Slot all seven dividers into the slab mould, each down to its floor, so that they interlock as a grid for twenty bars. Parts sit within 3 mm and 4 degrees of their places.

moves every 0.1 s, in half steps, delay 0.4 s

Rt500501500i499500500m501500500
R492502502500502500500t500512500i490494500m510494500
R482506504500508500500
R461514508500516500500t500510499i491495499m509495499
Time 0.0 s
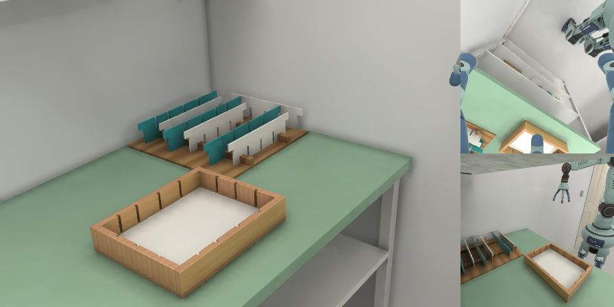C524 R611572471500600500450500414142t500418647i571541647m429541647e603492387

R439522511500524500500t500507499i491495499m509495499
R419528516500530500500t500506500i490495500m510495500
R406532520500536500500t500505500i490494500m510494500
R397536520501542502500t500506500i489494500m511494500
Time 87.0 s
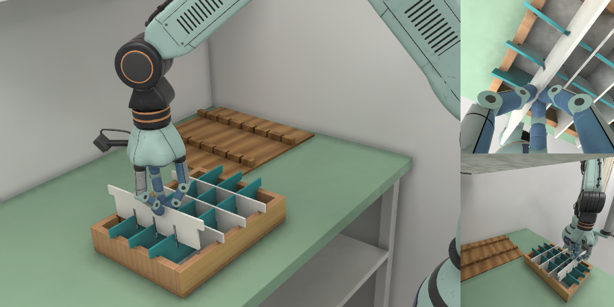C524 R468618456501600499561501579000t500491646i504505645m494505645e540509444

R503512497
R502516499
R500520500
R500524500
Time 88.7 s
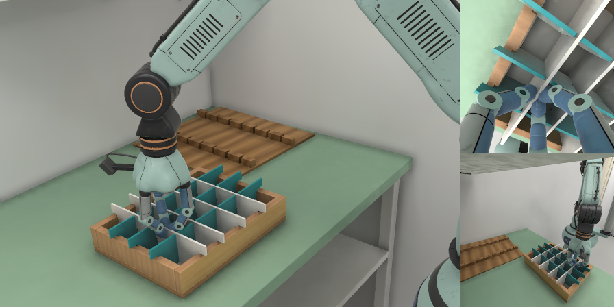C524 R468629456498600501561501579000t500491646i504505645m495505645e537512445

Rt500487500i513506500m485507501
Rt500491500i515506501m483507502
Rt500496500i516505502m482507503
Ri516505503m482506504
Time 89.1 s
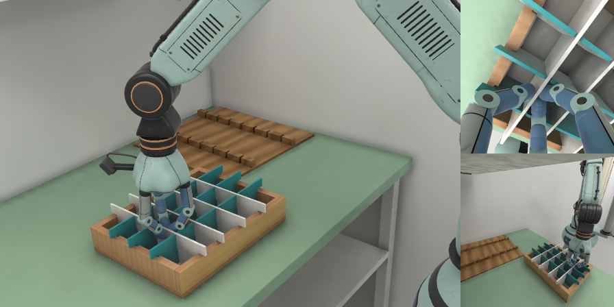C524 R468628456497600501561501579005t500488646i507507646m493506645e537512444

Ri517505503m482506504
R502504499i517504504m481505505
R502496499i518504505m481505505
R502486499i517504506m481504506
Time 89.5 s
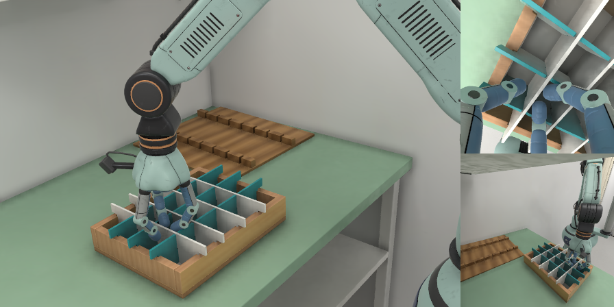C524 R468628456497600501561501579021t500477646i512510643m487510643e537512444

R502474499i516503505m482504505
R510462499i514503505m483502505
R520460496i499500501m497500502
R537462490i490498499m511497499
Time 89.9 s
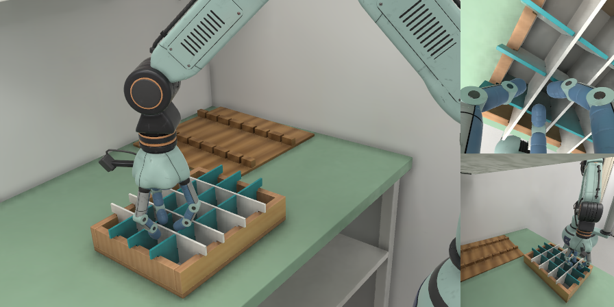C524 R468627456498600501561501579028t500477647i518512644m482512644e537511444

R553468487i488497497m514496497
R565474485
R574478482
R578480481i498499500m502499500
